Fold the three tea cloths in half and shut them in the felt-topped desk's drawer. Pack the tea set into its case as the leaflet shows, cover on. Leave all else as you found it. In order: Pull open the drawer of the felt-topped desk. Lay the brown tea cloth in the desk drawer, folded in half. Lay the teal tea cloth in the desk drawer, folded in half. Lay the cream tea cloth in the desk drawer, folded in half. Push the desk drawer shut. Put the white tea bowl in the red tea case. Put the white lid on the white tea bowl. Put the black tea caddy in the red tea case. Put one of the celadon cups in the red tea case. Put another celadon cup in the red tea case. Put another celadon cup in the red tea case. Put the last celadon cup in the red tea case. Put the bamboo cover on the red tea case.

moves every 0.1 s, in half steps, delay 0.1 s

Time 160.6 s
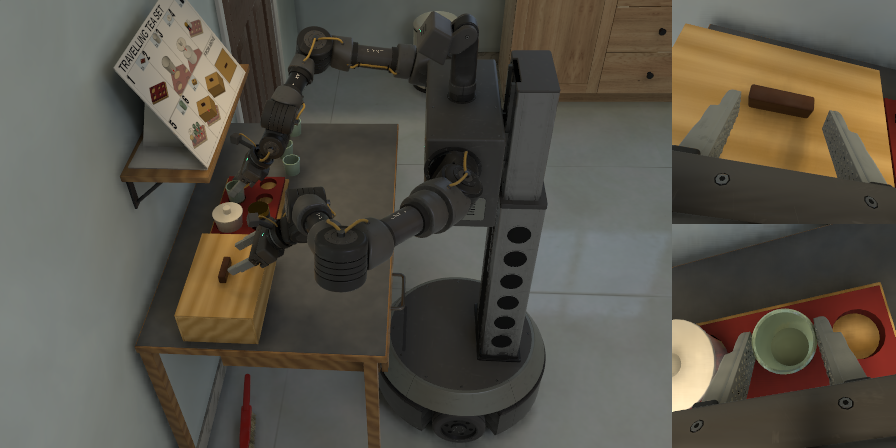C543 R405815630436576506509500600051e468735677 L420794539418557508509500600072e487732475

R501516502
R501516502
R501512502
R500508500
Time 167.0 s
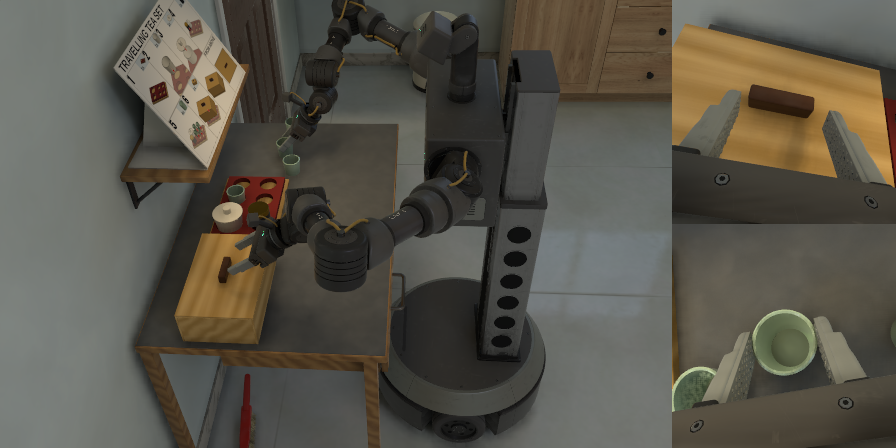C543 R437819688436577505509500600051e494739738 L420794539418557508509500600072e487732475

R489454486
R475464472
R465476459
R453488445
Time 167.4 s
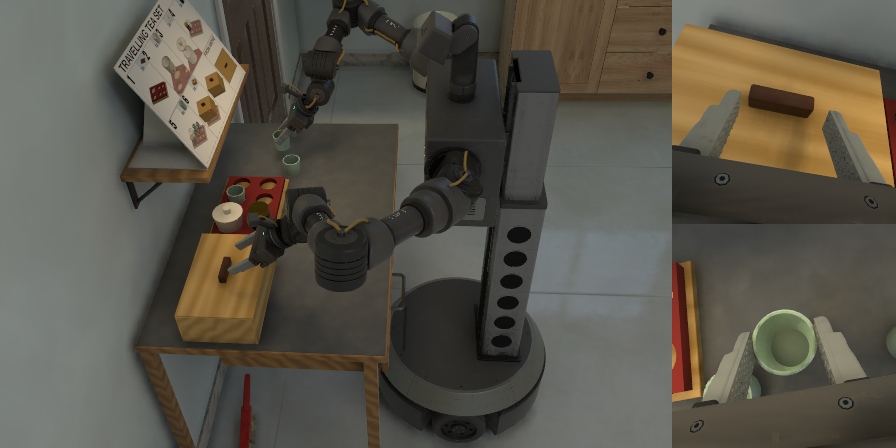C543 R433811684436576506509500600051e491731733 L420794539418557507509500600072e487732475

R448494434
R444498429
R444500429
R441500428e458498422
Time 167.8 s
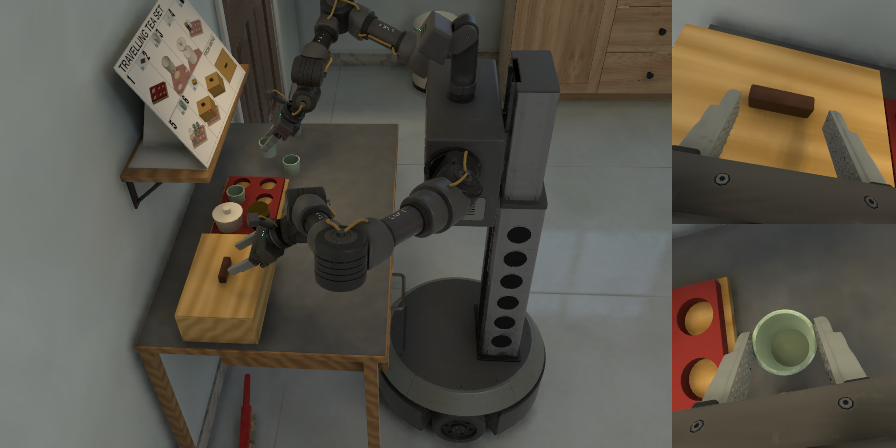C543 R424809673436577506509500600051e484730722 L420794539418557507509500600072e487731475

R443498428
R447498432500500500500
R454502436
R462506445
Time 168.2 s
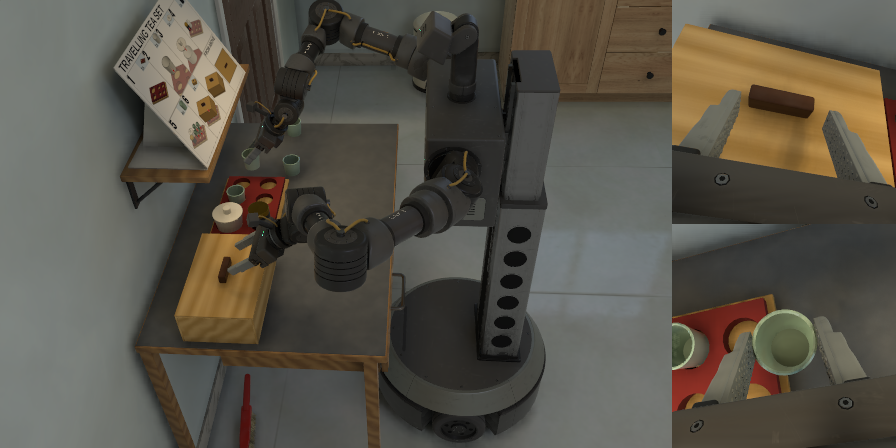C543 R413810659436577506509500600051e476731707 L420794539418557507509500600072e487731475

R474510455
R484510468
R493512477
R498510486
